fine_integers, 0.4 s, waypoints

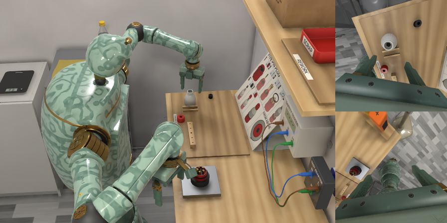R 334 -334 312, 0 0 -100, -50 -87 0, 110. L 393 443 129, -2 -4 -100, 94 -33 0, 78. Base. Camera 386 -1090 1216, -6 78 -63, 100 6 -2
33350,-33373,31184,-30313,8152,15,11000,39343,44284,12898,25435,18018,-581,7773,0,0,0

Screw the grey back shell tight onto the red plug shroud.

33418,-33356,31190,-30331,8086,20,11000,38997,47963,11305,24218,20091,-95,7772,22,11,-1
